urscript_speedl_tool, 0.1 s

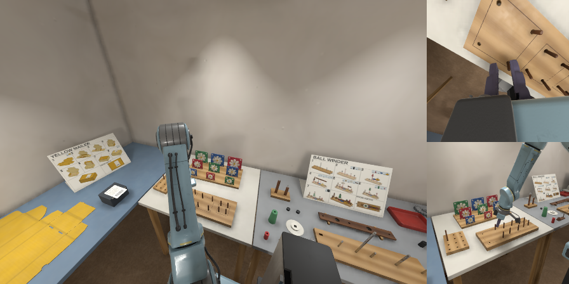R -186 693 604, -11 96 25, 91 0 42, 20. Base. Camera 817, 0 49 87, 100 0 0

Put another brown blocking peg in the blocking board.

speedl(in_tool([0.200, -0.074, 0.056, -0.04, 0.04, 0.11]), a=5)
rq_move(186)
set_base([0.000, 0.000, 0.00])
